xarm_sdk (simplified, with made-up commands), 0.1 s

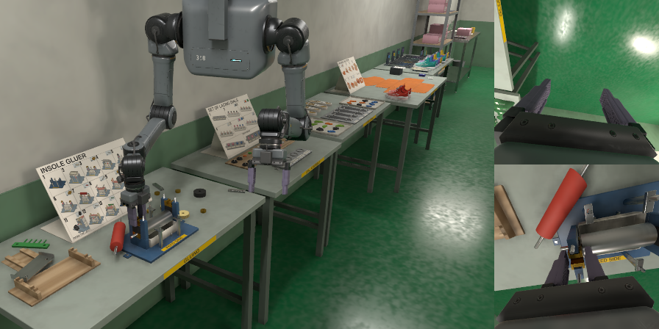R 392 -196 117, 0 0 -100, -97 25 0, 32. L 417 279 327, 34 8 -94, 2 100 9, 94. Base. Camera 1595 571 908, -88 -27 -38, -30 95 2
right.set_servo_cartesian([392.5, -195.8, 117.5, -180.0, 0.0, -104.6])
right.set_gripper_position(291)
left.set_servo_cartesian([416.9, 279.3, 327.4, 174.2, 19.9, 177.0])
left.set_gripper_position(850)
base.move(0.0, 0.0, 0.0)

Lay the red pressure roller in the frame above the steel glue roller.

right.set_servo_cartesian([392.5, -195.8, 127.0, -179.9, 0.0, -104.6])
right.set_gripper_position(349)
left.set_servo_cartesian([417.0, 279.2, 327.6, 174.2, 19.9, 177.0])
base.move(-0.1, 0.0, 0.0)
